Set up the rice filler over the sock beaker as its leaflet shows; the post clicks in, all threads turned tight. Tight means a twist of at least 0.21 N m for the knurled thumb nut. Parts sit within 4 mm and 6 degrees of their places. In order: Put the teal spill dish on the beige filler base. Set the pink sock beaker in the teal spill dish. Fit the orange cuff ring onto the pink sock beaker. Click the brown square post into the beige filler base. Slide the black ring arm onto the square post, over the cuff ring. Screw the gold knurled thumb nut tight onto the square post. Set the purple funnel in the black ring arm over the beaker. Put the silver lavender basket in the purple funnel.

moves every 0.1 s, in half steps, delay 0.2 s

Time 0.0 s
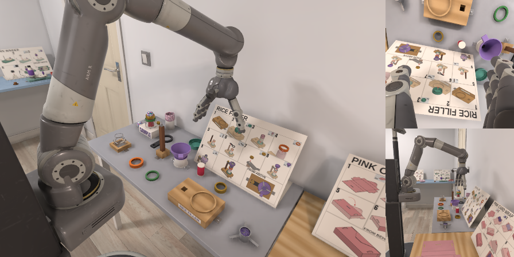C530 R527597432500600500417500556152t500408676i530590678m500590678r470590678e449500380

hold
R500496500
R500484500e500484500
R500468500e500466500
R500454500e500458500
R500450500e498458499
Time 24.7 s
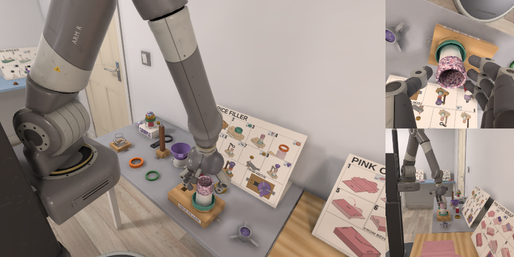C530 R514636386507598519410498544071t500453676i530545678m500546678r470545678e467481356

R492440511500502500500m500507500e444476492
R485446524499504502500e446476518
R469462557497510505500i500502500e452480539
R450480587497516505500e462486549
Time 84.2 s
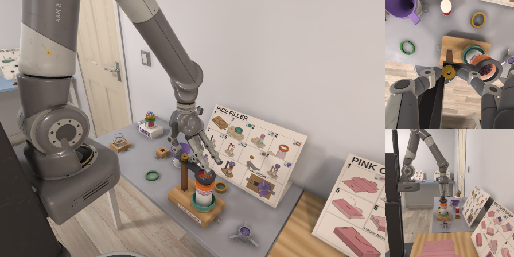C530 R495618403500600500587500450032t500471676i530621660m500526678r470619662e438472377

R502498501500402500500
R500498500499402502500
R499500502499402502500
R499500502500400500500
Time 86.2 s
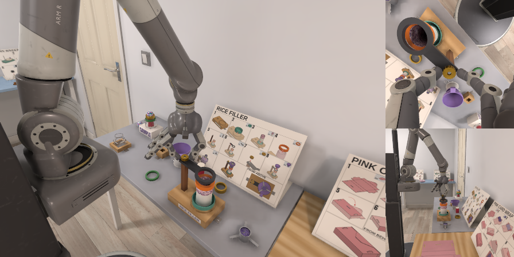C530 R495617403500600500400500497028t500473676i530623658m500524678r470625657e441472371

R499500502500592500500t500506498i500495504m500491497r500496503
R500500503500598500500t500509497i500493506m500487495r500494505
R502500501500598500500i500492506m500489496r500492506
R502498501500600500500t500509497i500492506m500488496r500494505
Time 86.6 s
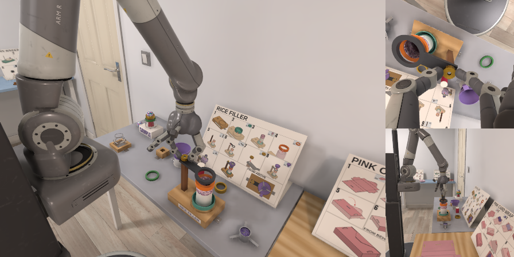C530 R495618403500600500411500546022t500475675i530620660m500520677r470619662e441472371

R502498501500600500500t500508498i500492506r500496503
R502498501500600500500i500492505r500498501
R503498500500598500500i500492505r500498501
R503500500500598500500i500492505
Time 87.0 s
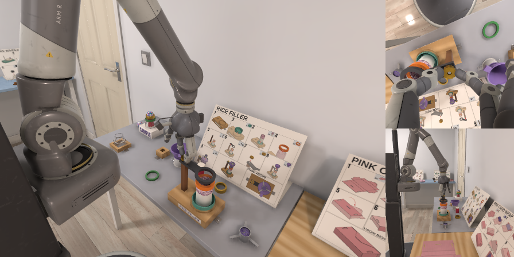C530 R495618403500600500468500595021t500476675i530611668m500520677r470610669e441472373

R503500500500600500500i500492505r500496502
R501498498500600500500i500492504r500495503
R501498498500598500500i500495502r500494503
R501500498500598500500t500508497i500497501r500495503
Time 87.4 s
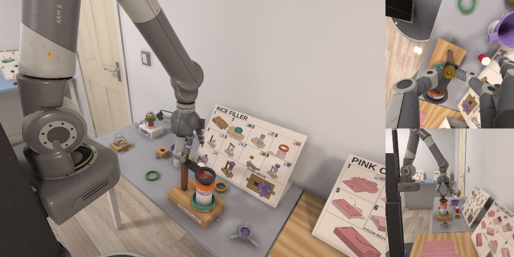C530 R495618403499600500543500590021t500476675i530601674m500520677r470606671e440472374

R502500497498600499500i500497501m500487496r500496502
R502498497498600499500r500496502
R501498498500598500500
R501500496501598498500
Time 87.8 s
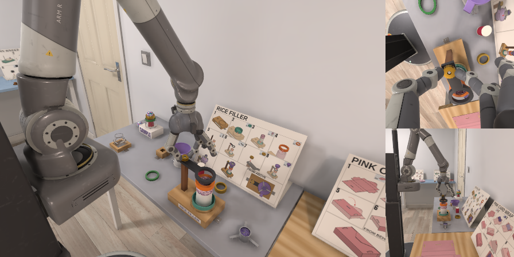C530 R495618403500600499594500535021t500476675i530596676m500520677r470600674e440472375

R500500497500600500500t500508498m500490497r500498501
R500500497500600500500t500507498m500492497
R500500497500598500500
R498498496500600500500t500506498m500493498r500499500
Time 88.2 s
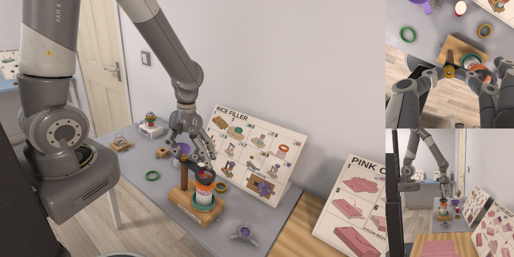C530 R495618403500600500591500459021t500475676i530595676m500520677r470598675e439472377

R498500496500600500500m500494498r500499500
R498500499498598499500r500498500
R498500499498598499500
R498500499500600500500
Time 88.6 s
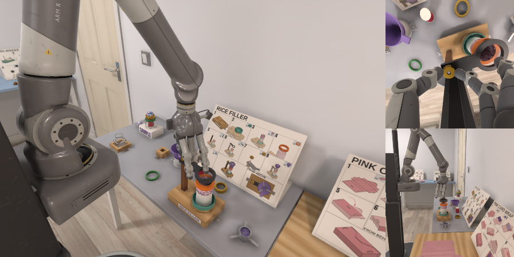C530 R495618403500600500537500407021t500475676i530595676m500520677r470596676e438472378

R498500499500600500500
R498500499500598500500
R497500500500598500500
R498500499500598500500
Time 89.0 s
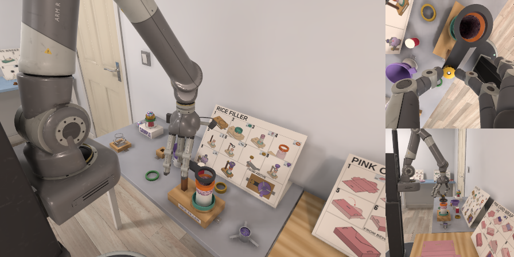C530 R495618403500600500462500407022t500475676i530595676m500520677r470595676e437472380

R500498500500594500500
R499498502500562500500
R500500500
hold
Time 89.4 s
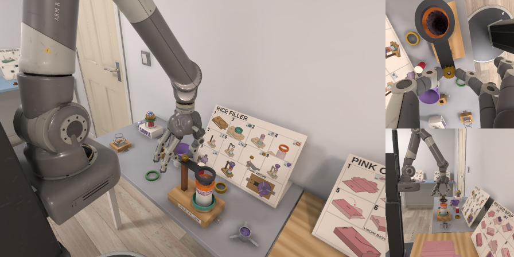C530 R495617403500600500411500455022t500475676i530595676m500520677r470595676e435472382

hold
R500498500500488500500t500505498m500495498
R500498500500472500500t500502499m500498499
R500500500500442500500t500499500m500501500
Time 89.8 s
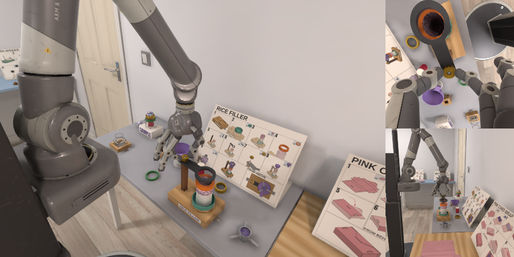C530 R495618403500600500410500457022t500475675i530595676m500520677r470595676e435472382

R501500498500414500500t500497500m500502500
R501500498500402500500t500496500m500503500
R500500500500402500500
R500500500500402500500t500498500i500502499m500503500r500502499
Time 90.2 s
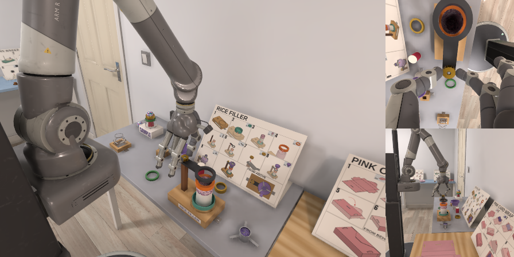C530 R495617403500600500442500418026t500473675i530595676m500522678r470595676e436472381

R500500500500402500500i500511494r500511495
R500500500500400500500i500517491m500502500r500516491
R502500501500402500500i500516490m500502500r500516490
R502500501500402500500i500515490r500515490
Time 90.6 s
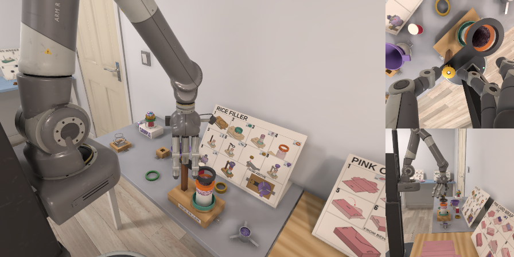C530 R495617403500600500515500401031t500471675i530601673m500525678r470601673e437472379

R500500500500402500500i500512491r500511492
R500500500500402500500i500509493r500508494
R502500501499402502500i500506495r500507495
R502500501499402502500
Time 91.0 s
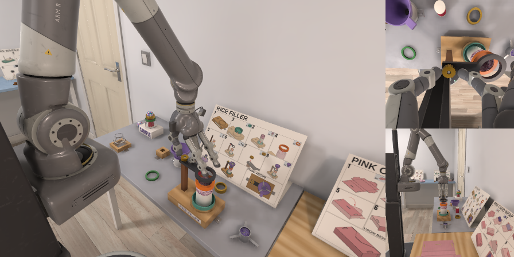C530 R495618403500600500579500439033t500471675i530620661m500527678r470619662e438472377

R500500500500402500500
R500498500502402501500
R500498500500402500500
R500500500500400500500
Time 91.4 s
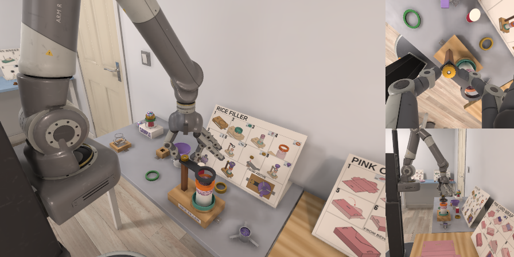C530 R495618403500600500599500511033t500471675i530624657m500527678r470624657e439472376

R499500502500400500500
R499500502500402500500
R500500500500402500500
R500500500500402500500
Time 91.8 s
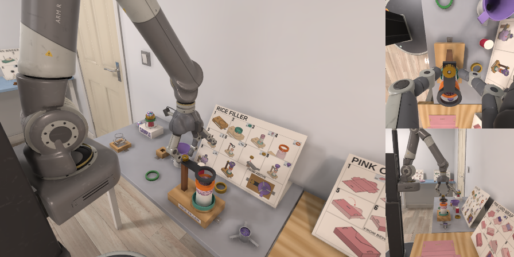C530 R495617403500600500563500578033t500471675i530624657m500527678r470624658e440472375

R498500499500402500500r500501499
R498500499500402500500
R500500500500402500500
R500500500500402500500
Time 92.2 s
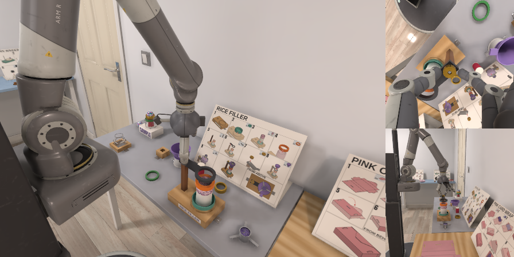C530 R495617403500600500492500600033t500471675i530624657m500527678r470624658e440472373

R500500500500402500500
R498500499500402500500
R498500499500416500500t500504500m500496500
R500500500500444500500
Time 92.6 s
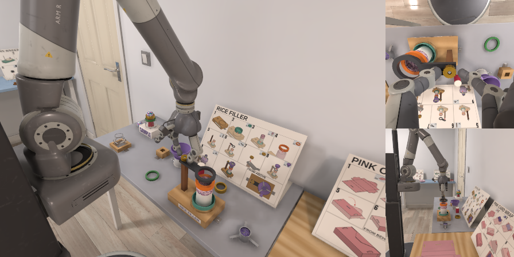C530 R495617403500600500425500566033t500471675i530624657m500527678r470624658e441472372

R500500500500490500500t500504500m500496500
R500500500500548500500t500501500r500501499
R500500500500588500500t500504499i500497503m500494498r500499501
R502500501500600500500t500507498i500493506m500489496r500495504
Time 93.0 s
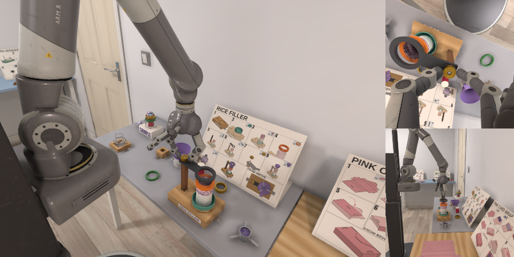C530 R495617403500600501411500545026t500474676i530624657m500523678r470624658e441472371

R502500501500598500500t500509497m500487495r500492507
R502500501499598502500i500492506m500488496r500492507
R500500500500598500500t500508498i500492506r500492506
R501500498500598500500i500492506r500493505
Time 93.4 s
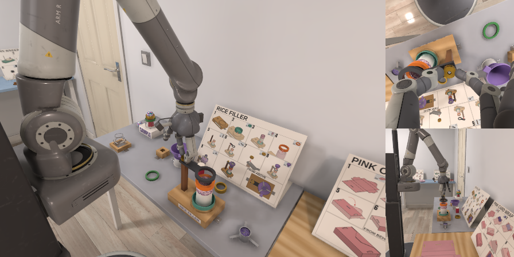C530 R495618403500600500466500594021t500476675i530618663m500520676r470617663e440472373

R501500498500600500500i500492505r500495503
R503500500500600500500i500492505
R503500500500598500500i500492505
R501500498500598500500i500492504m500488496
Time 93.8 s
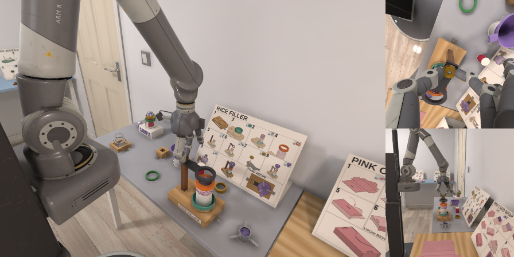C530 R495618403500600500541500591020t500477675i530608670m500520677r470605672e440472374

R501500498500598500500
R501500498500598500500
R501500498500598500500t500508497i500495502m500489497
R501500498500598500500
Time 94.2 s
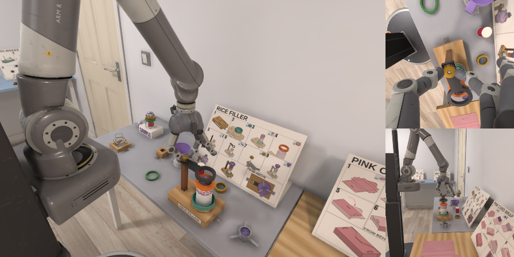C530 R495617403500600500593500538020t500477675i530599674m500520677r470602674e439472375

R501500498500598500500
R500500497500598500500t500507498m500491498r500506496
R500500497500598500500m500493498
R498500499500598500500t500506498m500494498
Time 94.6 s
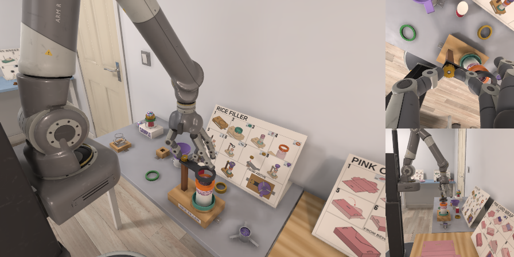C530 R495617403500600500593500463020t500476675i530595676m500519677r470602674e439472376

R498502499498598499500t500505498m500496498
R498502499498598499500t500504499i500502499m500497499r500506496
R498500499500600500500i500505498m500498500r500507495
R501500498500600500500t500506498m500494498r500507495
